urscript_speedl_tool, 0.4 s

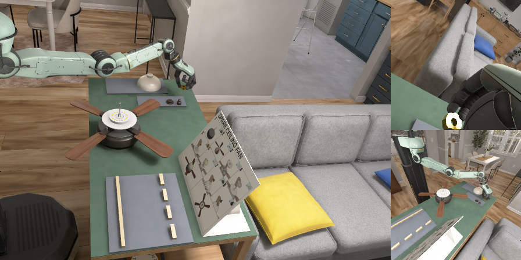R 84 907 1589, 0 100 0, 100 0 10, 23, tips 20 37 148, 30 79 149, 7 79 149, -14 52 67. Base. Camera 1014, 10 60 79, 99 -16 0

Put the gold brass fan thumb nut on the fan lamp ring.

speedl(in_tool([0.001, 0.000, -0.067, 0.00, 0.00, 0.00]), a=5)
rq_move(237)
set_thumb([-0.001, 0.002, -0.002])
set_index([0.000, 0.000, 0.000])
set_middle([0.000, 0.000, 0.000])
set_ring([0.000, 0.000, 0.000])
set_base([0.000, 0.000, 0.000])
